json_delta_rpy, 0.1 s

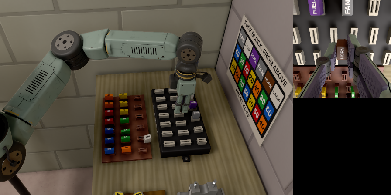R 765 194 113, -1 -1 -100, 1 -100 0, 16. Base. Camera 587 -424 823, 7 68 -73, 100 -9 1

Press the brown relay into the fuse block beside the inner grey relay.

{"arm": {"position": {"x": 13.2, "y": -13.4, "z": -1.1}, "grip": 0.07}}
